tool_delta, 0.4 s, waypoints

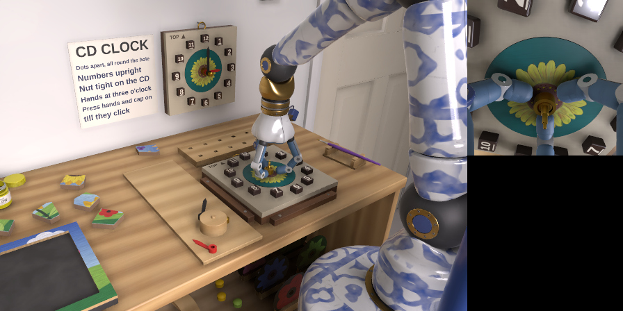R 94 457 801, -1 100 -1, 42 0 -91, 27, tips 0 -22 132, 19 10 133, -19 11 132. Base. Camera 489, 1 46 89, 100 -3 0

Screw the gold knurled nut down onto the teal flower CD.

R500501502500501472501t500500500i500500500m500500500 B500500500
